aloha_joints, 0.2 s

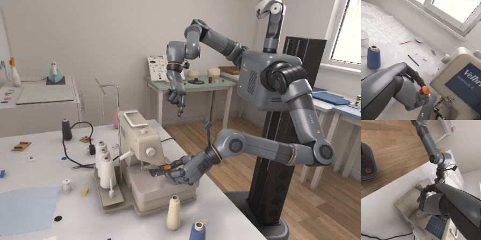R joints 114 33 -92 96 116 -50 -44, 516 145 1000, 41 -12 -91, -42 86 -30, 0, tips 35 77 95, 30 110 121, 6 40 65, -13 38 60. L joints -19 36 10 122 25 -48 101, 535 425 870, 70 -52 -49, -45 -85 27, 8, tips 17 -28 123, 25 -59 125, 6 -45 63, -14 -43 56. Torso joints 594. Base. Camera 605 1051 1312, -14 -91 -38, -99 12 6
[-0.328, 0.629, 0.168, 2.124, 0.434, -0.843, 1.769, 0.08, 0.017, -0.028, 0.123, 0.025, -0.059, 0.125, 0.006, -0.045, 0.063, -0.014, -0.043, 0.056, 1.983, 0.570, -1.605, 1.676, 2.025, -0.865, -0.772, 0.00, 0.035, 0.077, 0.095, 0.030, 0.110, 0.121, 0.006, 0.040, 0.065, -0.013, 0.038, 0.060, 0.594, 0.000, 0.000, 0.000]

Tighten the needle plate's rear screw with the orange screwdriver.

[-0.270, 0.619, 0.125, 2.077, 0.397, -0.819, 1.753, 0.00, 0.020, -0.039, 0.121, 0.024, -0.048, 0.121, 0.006, -0.045, 0.063, -0.013, -0.043, 0.056, 1.983, 0.569, -1.605, 1.676, 2.024, -0.865, -0.772, 0.00, 0.035, 0.077, 0.094, 0.029, 0.110, 0.120, 0.006, 0.040, 0.065, -0.013, 0.038, 0.060, 0.594, 0.000, 0.000, 0.000]
